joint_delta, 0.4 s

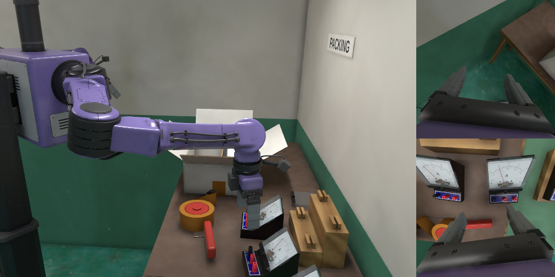R joints 99 127 73 103 57 91 -9, 233 -647 142, 9 0 -100, -65 -76 -6, 87. L joints 118 84 63 130 51 68 22, 509 289 281, 60 -13 -79, -21 -98 0, 82. Torso joints 821. Base. Camera -420 -1056 601, 73 60 -32, 64 -77 1

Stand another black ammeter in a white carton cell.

R498491473421492489503500 L500500500499500499499500 B500500500
